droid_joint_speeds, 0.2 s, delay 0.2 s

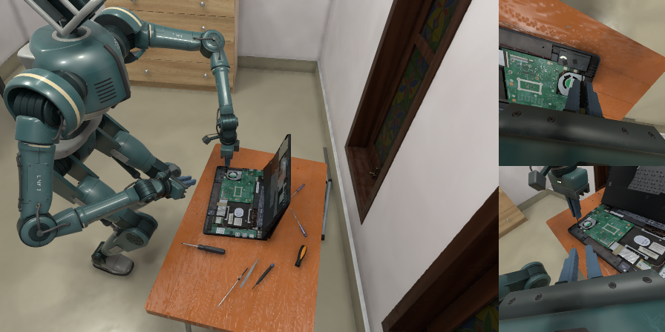R joints 1 41 -47 114 -129 24 -26, 352 -38 131, 42 77 -47, 88 -48 0, 14. L joints 82 25 -126 86 -96 51 -106, 445 150 69, -1 2 -100, -16 99 2, 9. Torso joints 248. Base. Camera 685 -828 1069, -11 70 -71, 98 20 5

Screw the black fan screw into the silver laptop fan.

[0.00, 0.00, 0.00, 0.00, 0.00, 0.00, 0.00, 0.87, 0.01, -0.04, -0.04, -0.01, 0.03, -0.02, -1.84, 1.00, -0.001, 0.000, 0.000, 0.00]
